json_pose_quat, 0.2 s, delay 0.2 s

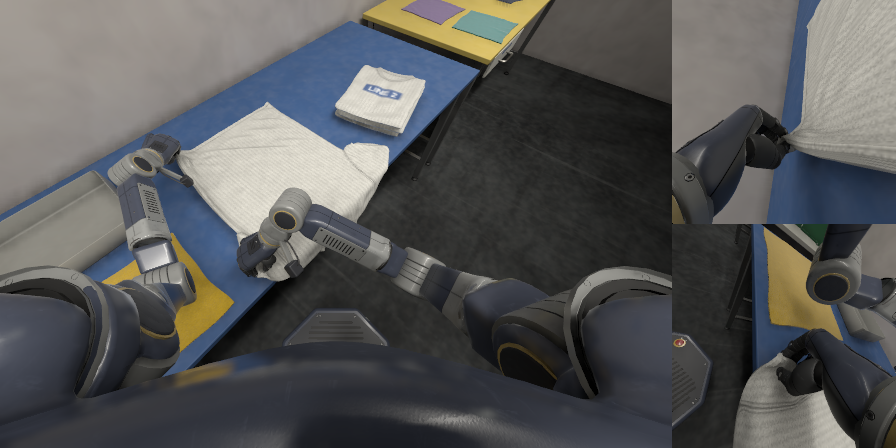R 268 188 29, 0 0 -100, -34 94 0, 1, tips 16 45 121, 22 62 126, 3 61 126, -13 55 122, -28 56 110. L 639 541 50, 39 47 -79, -92 26 -30, 0, tips 15 -50 120, 20 -60 126, 3 -54 124, -13 -51 122, -27 -53 109. Base. Head 0 62. Camera 98 2 602, 47 0 -88, 0 -100 0
{"right": {"position": [0.268, 0.188, 0.029], "rotation": [0.001, 0.172, -0.985, 0.001], "gripper": 0.001, "thumb": [0.016, 0.045, 0.121], "index": [0.022, 0.062, 0.126], "middle": [0.003, 0.061, 0.126], "ring": [-0.013, 0.055, 0.122], "little": [-0.028, 0.056, 0.110]}, "left": {"position": [0.639, 0.541, 0.050], "rotation": [0.318, -0.607, 0.726, 0.059], "gripper": 0.000, "thumb": [0.015, -0.050, 0.120], "index": [0.020, -0.060, 0.126], "middle": [0.003, -0.054, 0.124], "ring": [-0.013, -0.051, 0.122], "little": [-0.027, -0.053, 0.109]}, "base": [0.000, 0.000, 0.000], "head": [0.001, 1.082]}

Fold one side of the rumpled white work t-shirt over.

{"right": {"position": [0.283, 0.176, 0.062], "rotation": [-0.003, 0.177, -0.984, 0.002], "gripper": 0.000, "thumb": [0.021, 0.078, 0.101], "index": [0.019, 0.034, 0.114], "middle": [0.005, 0.046, 0.119], "ring": [-0.013, 0.053, 0.122], "little": [-0.028, 0.054, 0.110]}, "left": {"position": [0.646, 0.535, 0.058], "rotation": [0.319, -0.607, 0.725, 0.058], "thumb": [0.021, -0.079, 0.101], "index": [0.020, -0.032, 0.113], "middle": [0.004, -0.043, 0.119], "ring": [-0.013, -0.050, 0.122]}, "head": [0.001, 1.080]}
